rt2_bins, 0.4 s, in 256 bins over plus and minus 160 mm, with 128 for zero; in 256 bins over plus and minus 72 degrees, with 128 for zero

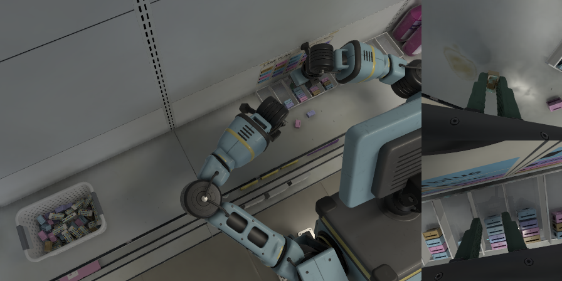R 576 -66 1045, 17 1 -99, 2 -100 -1, 31. L 455 143 1044, 0 -2 -100, 27 -96 2, 16. Base. Camera 177 485 2136, 30 -16 -94, -44 -90 1

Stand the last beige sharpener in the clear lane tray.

0 102 148 150 138 118 151 184 124 111 138 99 133 101 228 128 128 128
